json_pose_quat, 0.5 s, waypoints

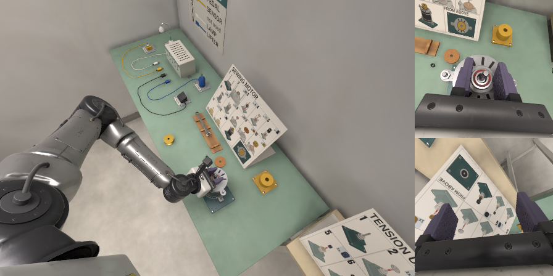R 326 -512 1108, 18 1 -98, -71 69 -13, 94. L 389 185 1024, 81 -22 -55, -26 -97 0, 34. Base. Head 45 61. Camera 206 46 1732, 34 34 -88, 71 -71 0
{"right": {"position": [0.326, -0.512, 1.108], "rotation": [0.085, -0.394, 0.915, -0.033], "gripper": 0.094}, "left": {"position": [0.389, 0.185, 1.024], "rotation": [0.062, 0.873, -0.116, 0.469], "gripper": 0.034}, "base": [0.000, 0.000, 0.000], "head": [0.787, 1.066]}

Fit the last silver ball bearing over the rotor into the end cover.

{"left": {"position": [0.389, 0.185, 1.018], "rotation": [0.059, 0.873, -0.115, 0.470], "gripper": 0.043}}
